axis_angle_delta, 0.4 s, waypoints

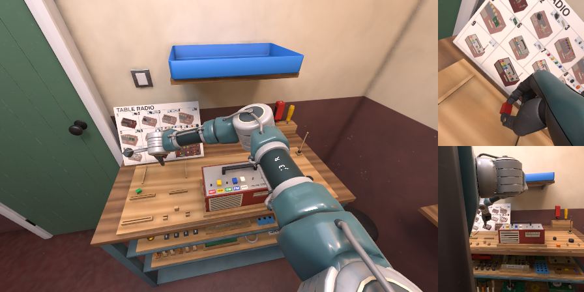R 710 -89 109, 8 -1 -100, 98 -16 8, 6, tips 15 31 124, 16 61 125, 7 44 65, -10 41 58, -21 40 52. Base. Head -31 40. Camera 128 -46 636, 66 -39 -64, -51 -86 0

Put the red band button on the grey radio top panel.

position: -8.4 -4.0 4.4; rotation: 0.00 0.20 -0.98 4.5; gripper: 0.0; thumb: 0.1 1.2 -0.3; index: 0.2 -1.1 -0.4; middle: 0.0 0.1 -0.3; ring: 0.0 0.0 0.0; little: 0.0 0.1 -0.1
base: 0.0 0.0 0.0
